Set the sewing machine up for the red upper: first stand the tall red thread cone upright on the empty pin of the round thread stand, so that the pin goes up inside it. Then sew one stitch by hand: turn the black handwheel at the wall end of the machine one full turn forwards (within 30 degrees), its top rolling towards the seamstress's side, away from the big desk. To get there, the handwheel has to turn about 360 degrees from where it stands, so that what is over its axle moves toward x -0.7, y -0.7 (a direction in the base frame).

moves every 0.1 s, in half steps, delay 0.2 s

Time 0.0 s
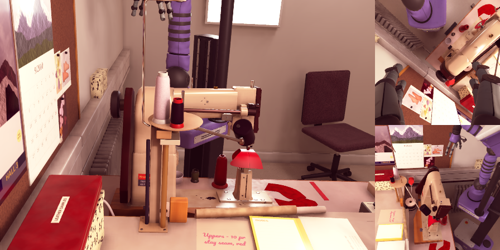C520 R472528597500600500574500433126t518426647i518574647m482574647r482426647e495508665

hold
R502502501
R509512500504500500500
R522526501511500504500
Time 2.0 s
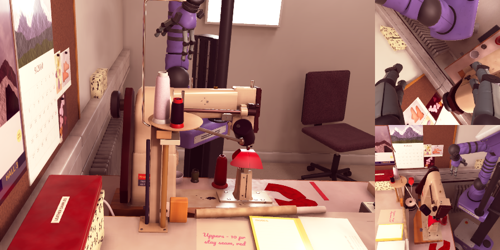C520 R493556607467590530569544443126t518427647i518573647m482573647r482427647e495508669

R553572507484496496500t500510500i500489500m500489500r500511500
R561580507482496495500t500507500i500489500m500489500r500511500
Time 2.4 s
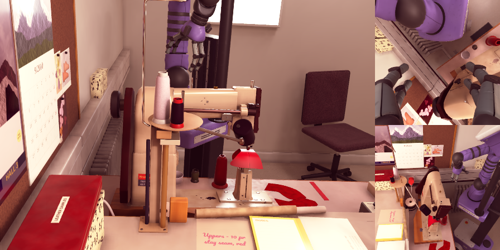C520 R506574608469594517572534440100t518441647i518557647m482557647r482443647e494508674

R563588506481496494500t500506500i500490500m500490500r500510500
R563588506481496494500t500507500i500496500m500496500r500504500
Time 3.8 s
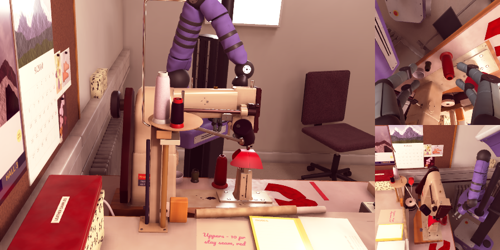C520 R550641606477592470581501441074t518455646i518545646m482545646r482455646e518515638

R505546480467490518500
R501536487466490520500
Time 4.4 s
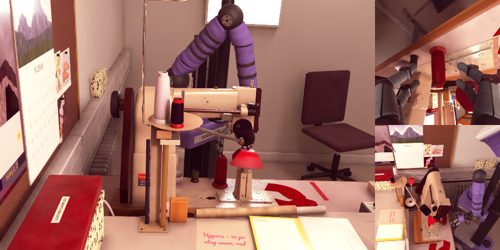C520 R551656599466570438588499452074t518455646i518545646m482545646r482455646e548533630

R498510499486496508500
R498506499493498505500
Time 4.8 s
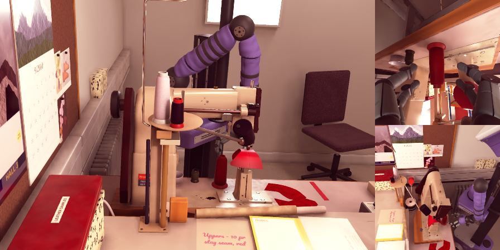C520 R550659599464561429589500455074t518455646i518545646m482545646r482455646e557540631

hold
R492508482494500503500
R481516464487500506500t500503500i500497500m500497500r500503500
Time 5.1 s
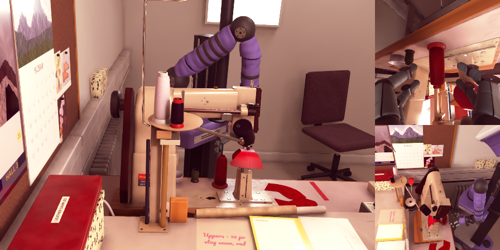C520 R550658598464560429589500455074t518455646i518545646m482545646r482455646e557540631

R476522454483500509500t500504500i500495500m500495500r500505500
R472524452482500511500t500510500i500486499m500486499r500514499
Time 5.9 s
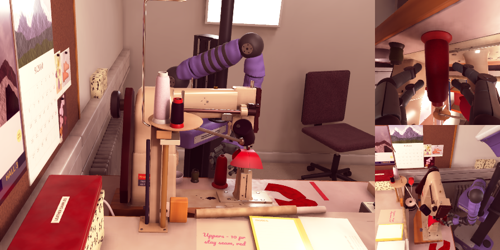C520 R543665584459544420589500454049t518468647i518533647m482533647r482467647e565555625

Rt500506498i500492498m500494498r500506498
R500500500t500513495i500480493m500483494r500516494
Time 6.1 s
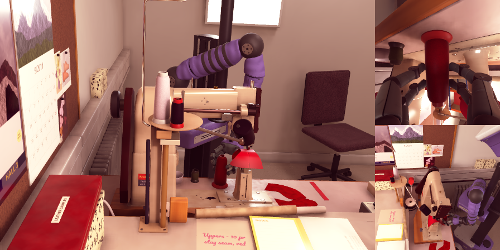C520 R543665584459544420589500454040t518472647i518528647m482526647r482474647e565555625

Rt500520492i500469487m500472488r500525489
Rt500521492
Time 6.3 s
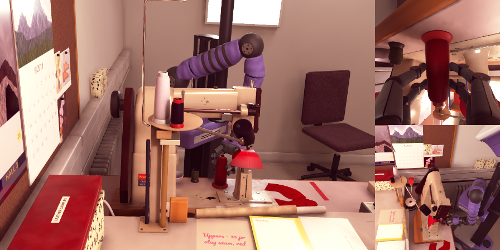C520 R543665584459544420589500454039t518473647i518528647m482526647r482476647e565554625

R501500503
R502498517500502500500m500475490
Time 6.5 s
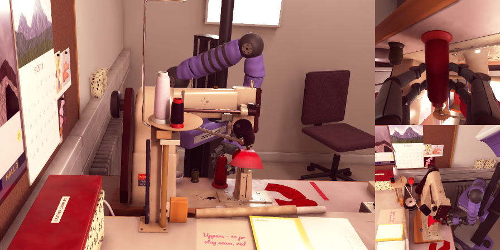C520 R543665584459544420589500454038t518473647i518527646m482524646r482476646e565554625

R499492534503506499500
R489484547506516494500
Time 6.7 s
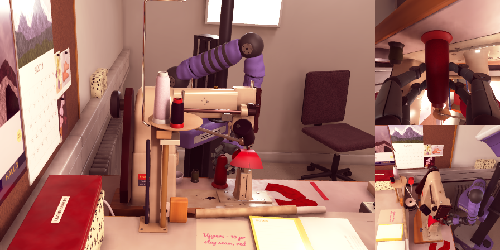C520 R543665586458544421589500454037t518474646i518527646m482524646r482477646e565554626

R478472550510524490500
R471448543512530486500
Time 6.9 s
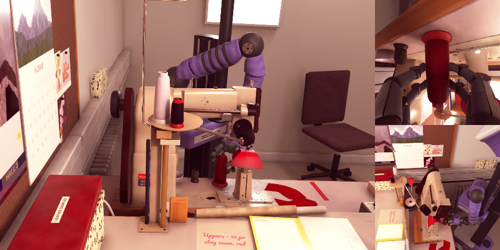C520 R542663591455547424586499449037t518474646i518527646m482524646r482477645e564552627

R467426534513532485500
R463414529513532485500
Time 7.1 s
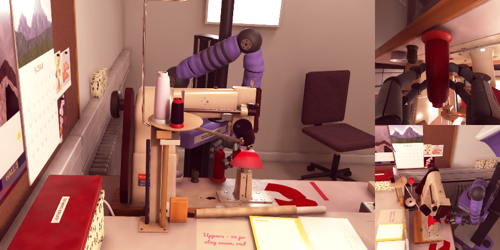C520 R539660595451551429582498443037t518474646i518527646m482524646r482477645e558544628

R460412526515532486500
R458406522515530486500
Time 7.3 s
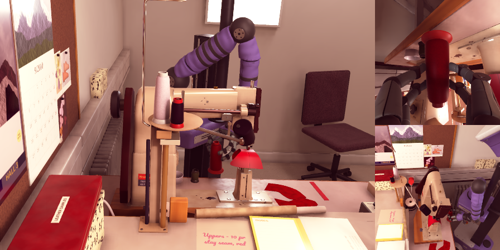C520 R534649600446559440572497431037t518474646i518527646m482524646r482477645e547532630

R455402518512528486500
R451400513508522491500
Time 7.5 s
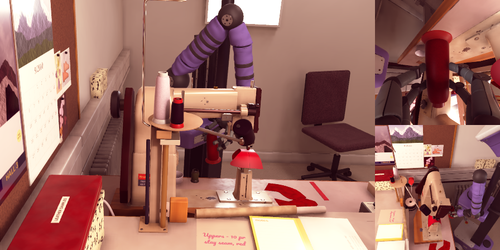C520 R530640602443566450564497423037t518474646i518527646m482524646r482477645e533522634

R450400506506518494500
R450400499506512497500
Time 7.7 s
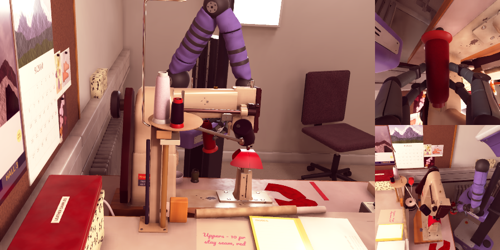C520 R526632604442569456558497419037t518474646i518527646m482524646r482477645e520514643

R447400495504508498500
R448400491
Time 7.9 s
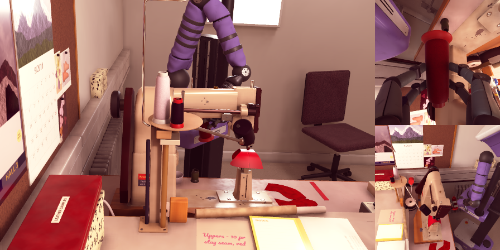C520 R519618604442572462553498415037t518474646i518527646m482524646r482477645e508510653

R450402487
R449404485501498503500
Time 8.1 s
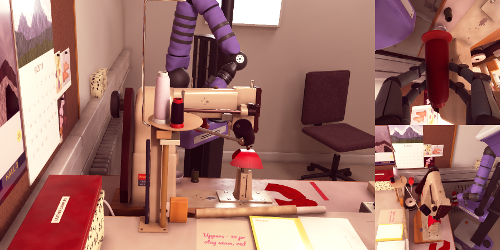C520 R513607604442573464551498414037t518474646i518527646m482524646r482477645e499508664

R449404480500496504500e447508564
R448404477497494505500e452510556
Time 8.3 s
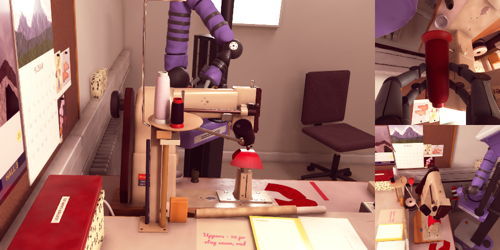C520 R509599602442573464551498414037t518474646i518527646m482524646r482477645e492508673

R449406476497492505500e460512551
R450406474496490507500
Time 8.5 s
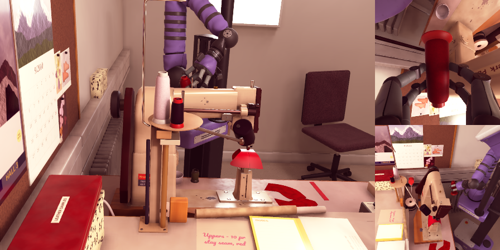C520 R503589600442572463553499415037t518474646i518527646m482524646r482477645e486510680

R453408466496490507500
R457412455496488507500
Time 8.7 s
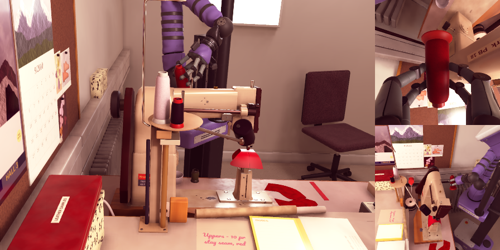C520 R496576596442570459557499418037t518474646i518527646m482524646r482477645e482511685

R463414444496486507500
R470420435494486506500
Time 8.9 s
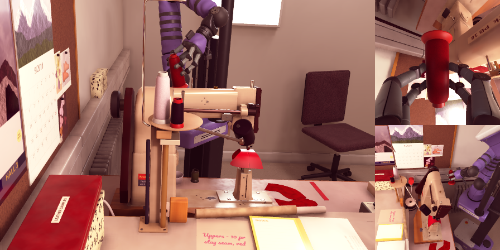C520 R491566591442569456560499420037t518474646i518527646m482524646r482477645e481512687

R476428424494484506500
R487438414494484506500
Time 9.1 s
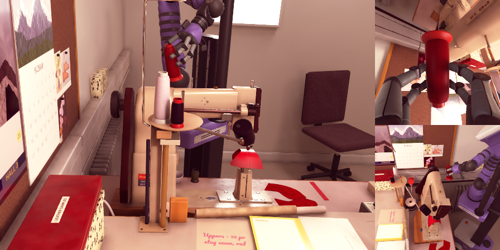C520 R489559586443567453564499423037t518474646i518527646m482524646r482477645e481512686

R494446409494484506500
R503454403494482506500
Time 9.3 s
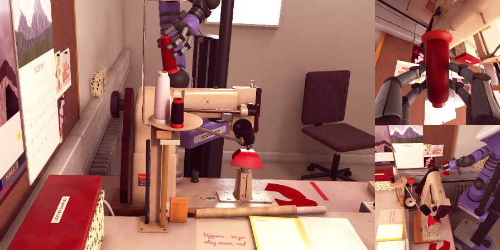C520 R486551577445565448568499427037t518474646i518527646m482524646r482477645e483510682

R507462398495482504500
R515472398495484504500
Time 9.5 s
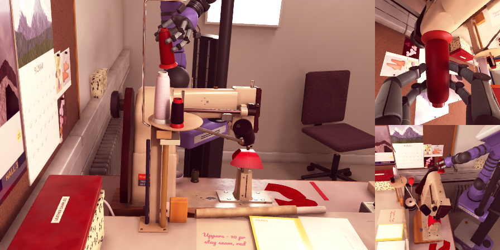C520 R486546567447564444573499431037t518474646i518527646m482524646r482477645e487509676

R520480396495484504500
R524486397496484502500
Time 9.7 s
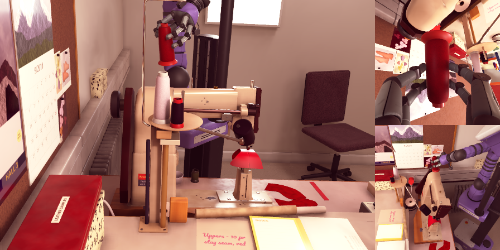C520 R488541552451562439578500437037t518474646i518527646m482524646r482477645e490508669

R526492398496484502500
R528496403496486502500
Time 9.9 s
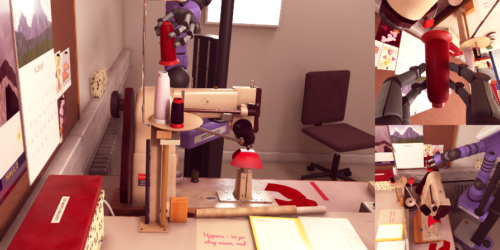C520 R490540541454560435581500442037t518474646i518527646m482524646r482477645e495508660

R526498414497488501500
R522500434497490501500
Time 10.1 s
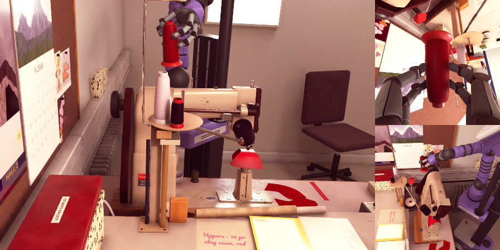C520 R492539532456559433584501445037t518474646i518527646m482524646r482477645e499509652

R516500456497492501500
R509500480
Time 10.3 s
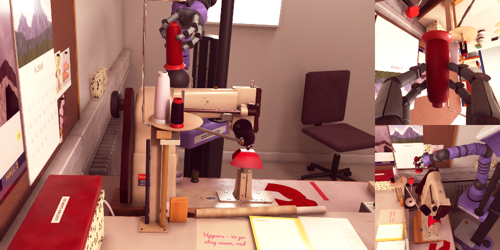C520 R495539523458559431586500449037t518474646i518527646m482524646r482477645e502510646

hold
hold
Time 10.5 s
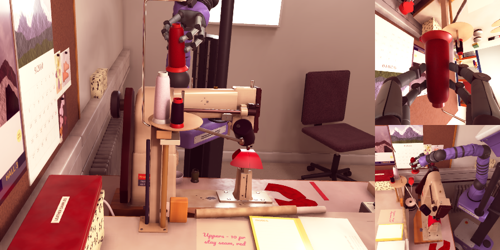C520 R497539519460558429587500451037t518474646i518527646m482524646r482477645e502510643

hold
R506502478497496501500
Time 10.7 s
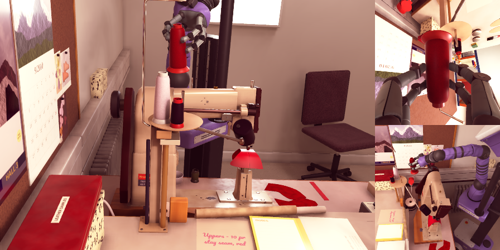C520 R497539519460558429587500451037t518474646i518527646m482524646r482477645e502510644

R510504455495494501500e520510470
R512506442494492503500i500470487r500523491
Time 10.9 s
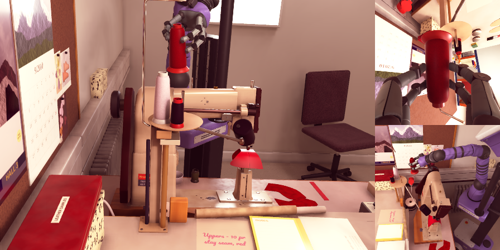C520 R497539518460558429587500451037t518474646i518527646m482524646r482477645e503511642

R515504442491492504500
R510504446491492504500
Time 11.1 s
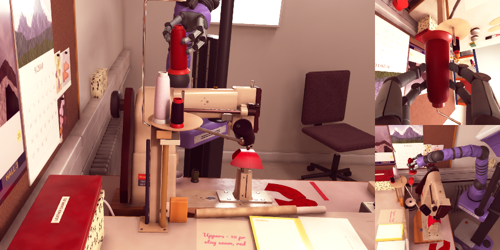C520 R499540510462556426589500455037t518474646i518527646m482524646r482477645e505512638

R510506446494492503500
R510504450494492503500
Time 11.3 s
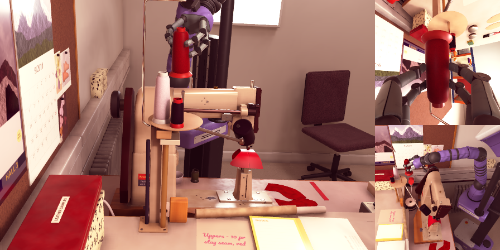C520 R500541504464552423590500457037t518474646i518527646m482524646r482477645e507514634

R510506455494494503500
R508514470495496501500
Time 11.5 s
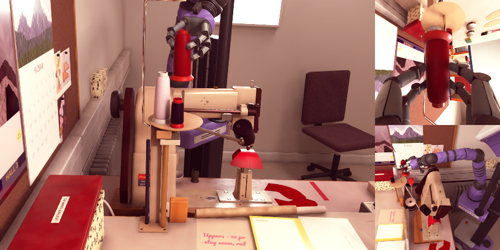C520 R501541499465551422591500459037t518474646i518527646m482524646r482477645e508516629

R504522484
R500526496
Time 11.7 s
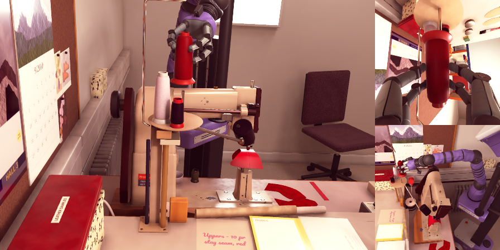C520 R502542495466549420592500461037t518474646i518527646m482524646r482477645e509517627

R500528500500498500500
R500530500
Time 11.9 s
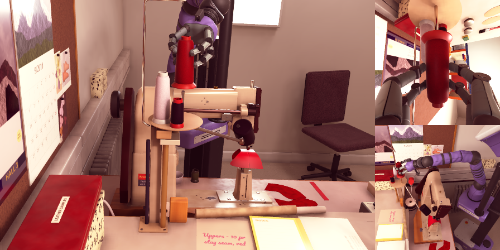C520 R502546493466548419592499461037t518474646i518527646m482524646r482477645e510517626

R499530502
R501534503
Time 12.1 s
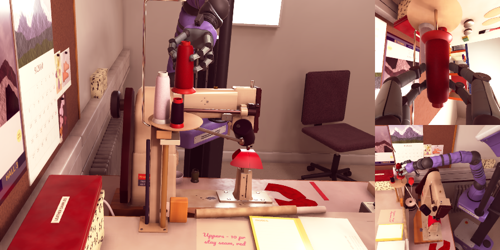C520 R502549493467548419593500462037t518474646i518527646m482524646r482477645e510517626

R502536501
R500536500
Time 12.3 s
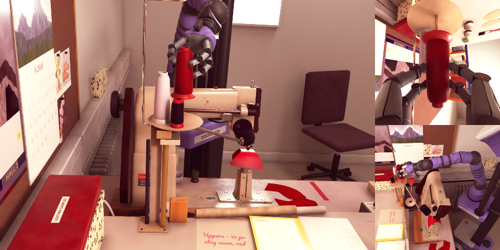C520 R502553493467548419593500462037t518474646i518527646m482524646r482477645e510517626

R500538500
R502532501
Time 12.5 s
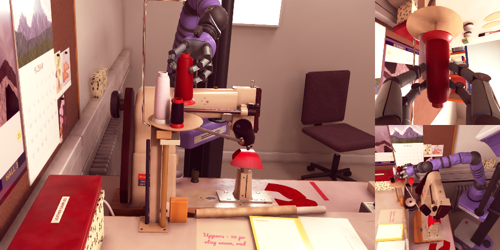C520 R502557493467548419593500462037t518474646i518527646m482524646r482477645e511518626

R502524501
R499518502
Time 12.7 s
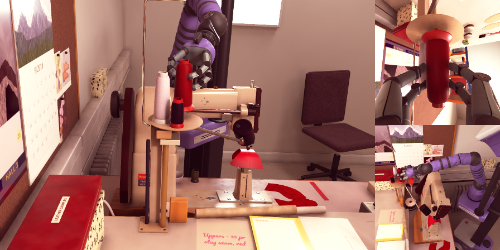C520 R502561493467548419593500462037t518474646i518527646m482524646r482477645e512518625

R499512502
R501506503
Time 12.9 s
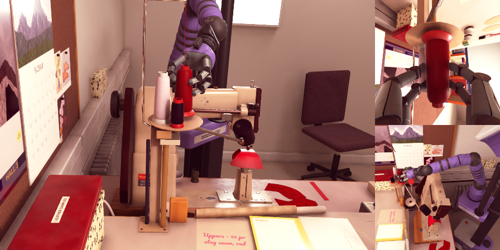C520 R502563493467548419593500462037t518474646i518527646m482524646r482477645e512518625

hold
R500500500
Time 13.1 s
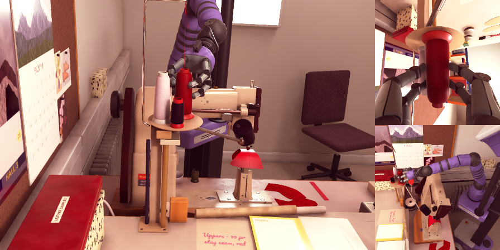C520 R502564493467548419593500462037t518474646i518527646m482524646r482477645e513518625

hold
Rt500516495i500477492m500481494r500518495
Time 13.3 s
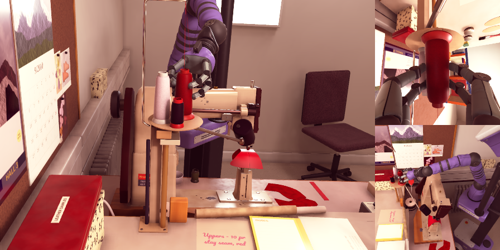C520 R502564493467548419593500462037t518474646i518527646m482524646r482477645e513518625

Rt500505499i500492498m500493499r500506499
Rt500499500i500501500m500501500r500499500
R500498500t500499500i500501500m500501500r500499500
Rt500498500i500501500m500501500r500499500
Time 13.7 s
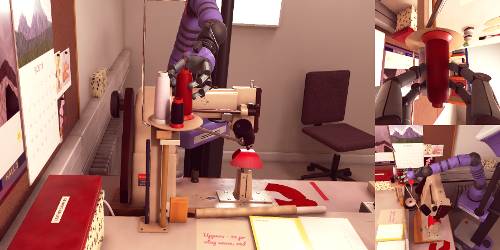C520 R502564493467548419593500462040t518472647i518528646m482525646r482475646e513518625

Rt500498500i500502500m500501500r500498500
Rt500495500i500505500m500506500r500493500
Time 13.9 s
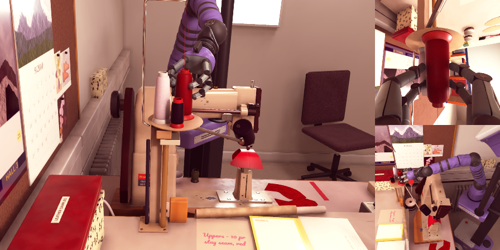C520 R502564493467548419593500462043t518471647i518530646m482527646r482474646e513518625

Rt500490500i500511500m500513500r500487500
R500498504t500492500i500508500m500511500
R509492521
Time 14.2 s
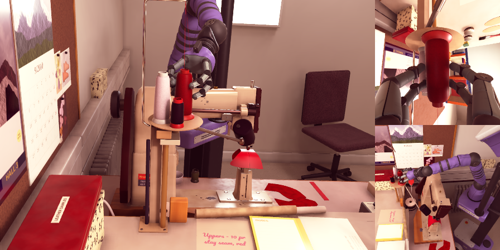C520 R502564493467548419593500462048t518468647i518532646m482529646r482471646e513518625

R516482544
R522472566501502498500
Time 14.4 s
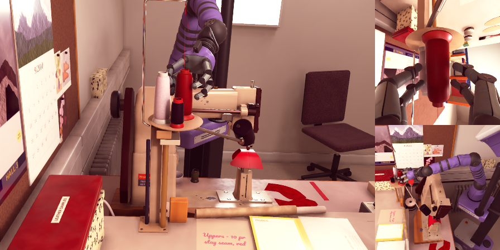C520 R503564495467548419593500462061t518462647i518538646m482538646r482462646e512517627

R517470579503506495500
R494478575510514487500
